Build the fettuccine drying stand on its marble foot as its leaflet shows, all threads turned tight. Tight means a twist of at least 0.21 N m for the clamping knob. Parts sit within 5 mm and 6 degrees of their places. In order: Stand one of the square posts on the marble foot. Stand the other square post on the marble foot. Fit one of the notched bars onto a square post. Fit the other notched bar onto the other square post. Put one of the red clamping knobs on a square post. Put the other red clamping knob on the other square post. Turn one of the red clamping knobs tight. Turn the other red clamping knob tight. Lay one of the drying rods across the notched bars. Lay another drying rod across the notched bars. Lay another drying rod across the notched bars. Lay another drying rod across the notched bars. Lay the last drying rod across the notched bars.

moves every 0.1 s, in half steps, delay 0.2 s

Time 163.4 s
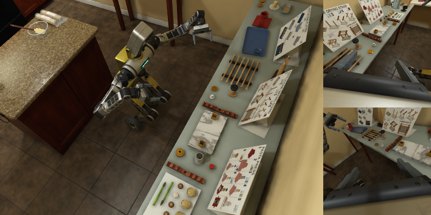C558 R457826483580549535540501408110e360847463 L543827591506550414403522506110e509858666

hold
R500498500 L500498500
R500490500e500490500 L500490500e500490500
R500480500e500478500 L500480500e500478500
R500470500e498468501 L500470500e498468501
R500462500e498460501 L500462500e498460501
R500452500e500454500 L500452500e500454500
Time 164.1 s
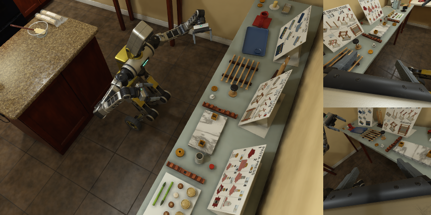C558 R457823483580549535540501408110e360843462 L543824591506550414403522506110e509854666

R500446500e506452499 L500446500e504450495
R500446500e510456496 L500446500e506450494
R500454500e506462499 L500456500e502458496
R500462500e500464500 L500462500e500464500
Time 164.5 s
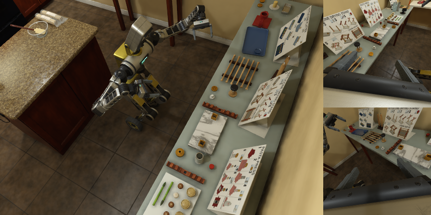C558 R457811483580549535540501408110e361833462 L543812591506550414403522506110e510844666

R500466500e498464501 L500466500e500464500
R500464500e500464500 L500464500e500464500
R500464500e500464500 L500464500e500464500
R500462500e500464500 L500462500e500464500
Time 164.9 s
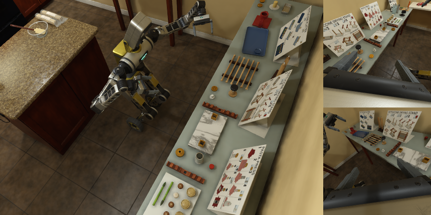C558 R457803483580549535540501408110e361825462 L543804591506550414403522506110e510836666

R500466500e498464501 L500466500e498466501
R500464500e500464500 L500462500e500462500
R500462500e502462499 L500462500e500462500
R500462500e500462500 L500462500e500462500
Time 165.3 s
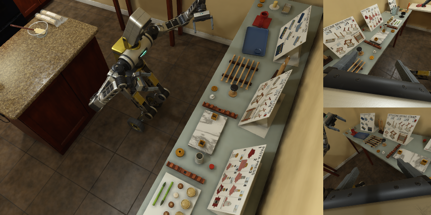C558 R457796483580549535540502408110e361818462 L543797591506550414403522506110e510828665

R500464500e498462501 L500464500e498462501
R500462500e498458501 L500460500e498460501
R500456500e500454500 L500456500e500456500
R500454500e500454500 L500454500e500454500
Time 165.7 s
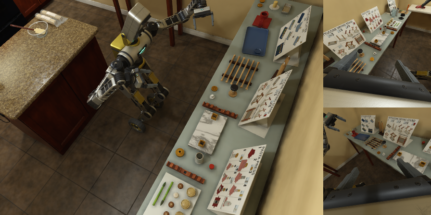C558 R457788483580549535540502408110e361809462 L543789591506550414403522506110e510819666

R500456500e500454500 L500456500e500456500
R500456500e498454501 L500456500e498456501
R500454500e500454500 L500454500e500454500
R500456500e498454501 L500456500e498456501
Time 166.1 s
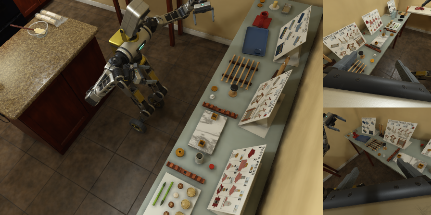C558 R457777483580549535540501408110e361799462 L543778591506550414403522506110e510810665

R500462500e492454502 L500462500e496458505
R500474500e489460505 L500472500e495466508
R500484500e492476502 L500484500e496480505
R500492500 L500494500
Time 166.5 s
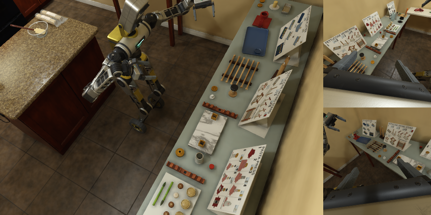C558 R457769483580549535540501408110e360790463 L543770591506550414403522506110e509801666

hold
hold
hold
hold
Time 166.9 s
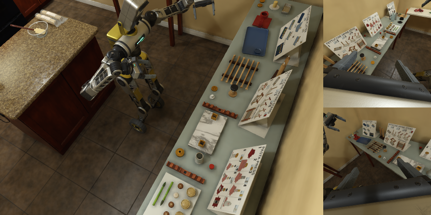C558 R457768483580549535540501408110e360789463 L543769591506550414403522506110e509800667

hold
B505500506
B514500517
B525501529
B535501540
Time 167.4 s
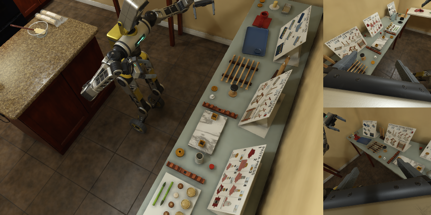C558 R461768483579549537541501409110e364789460 L544768593508550414403522504110e509800667

R506500501 B544502550
L501500502 B551503559
B557504567
L502502503 B562504573
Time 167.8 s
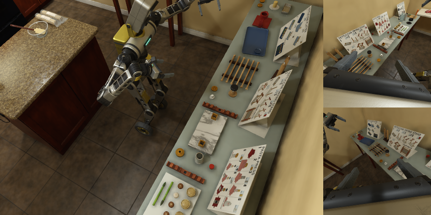C558 R496768484572549550556502417110e399789447 L560769606522550416403522487110e512800673

R503500501 B565504576
B567504578
L501500502 B567505578
B565505577
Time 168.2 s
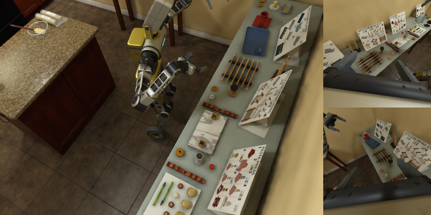C558 R537768493560549563572502430110e455789437 L575769625539550422408522468110e515800682

B562505573
B557504567
B550503559
B543502550
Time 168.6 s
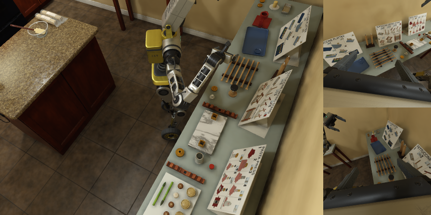C558 R582768515543549575586502449110e511789439 L588769652556550434418522447110e515800692

L497498499 B534501540
L499498498 B525500529
R496498498 B515500518
R495498496 L498498497 B505500506
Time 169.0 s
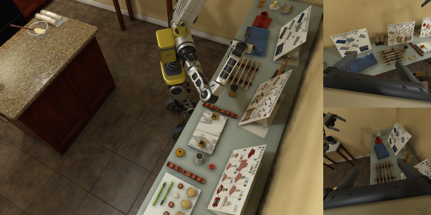C558 R600768527535549579591502459110e542789446 L592769665562550440424522439110e515800697

B500500496
L498498497 B499500488
B500500481
B500500474
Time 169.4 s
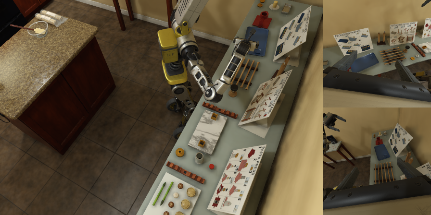C558 R600768526536549579590501457110e542789446 L593769663562550439423522440110e517800698

R499500498 B501500467
L499500498 B501500460
L502500499 B500500454
L502500499 B500500448
